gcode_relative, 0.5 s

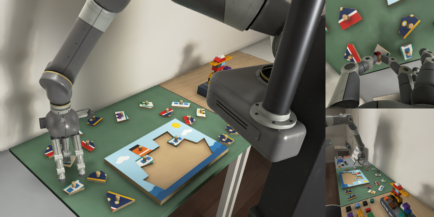R 432 482 66, 0 0 -100, -100 2 0, 7, tips 0 -18 175, 30 110 168, 0 12 178, -30 111 168. Base. Camera -436 630 782, 74 -43 -52, -45 -89 9

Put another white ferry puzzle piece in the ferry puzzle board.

G91 G1 X-39.3 Y-82.4 Z15.8 A0.1 B0.1 C-42.6 S0.0
M100 (index) 0.0 -9.2 5.2
M100 (ring) 0.0 -8.9 5.5
